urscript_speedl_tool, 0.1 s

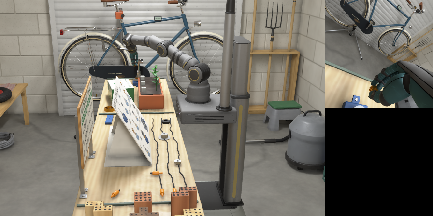R -188 634 2596, 0 100 1, 36 -1 93, 8, tips 12 28 104, 20 48 105, 5 49 105. Base. Camera 766, 0 34 94, 100 0 0

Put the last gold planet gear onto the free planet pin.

speedl(in_tool([0.000, 0.000, 0.000, 0.00, 0.00, 0.00]), a=5)
rq_move(255)
set_thumb([0.000, 0.000, 0.000])
set_index([0.000, 0.000, 0.000])
set_middle([0.000, 0.000, 0.000])
set_base([0.000, 0.000, 0.00])
